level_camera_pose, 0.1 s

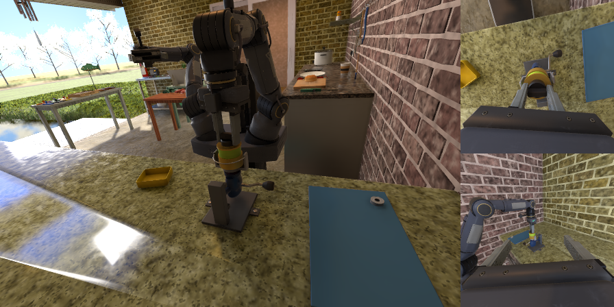R -308 -7 879, 47 9 -88, -88 -4 -48, 110. L -27 191 468, 0 100 0, 79 1 -61, 37. Base. Camera 385, -5 45 89, 99 11 0
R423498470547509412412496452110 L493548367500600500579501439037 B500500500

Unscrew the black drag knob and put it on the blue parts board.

R423498470547509412412495452110 L493548367499600500579500439049
